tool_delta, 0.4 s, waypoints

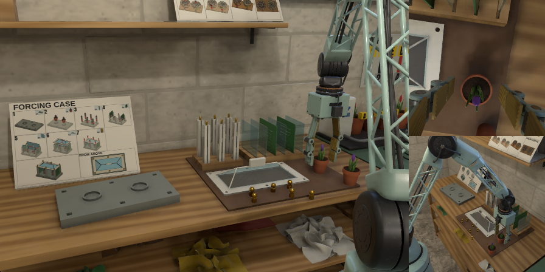R 437 482 1203, 0 100 -1, 94 0 34, 90. Camera 550, 0 32 95, 100 -1 0

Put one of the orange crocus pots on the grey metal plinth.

R500500499500501498460
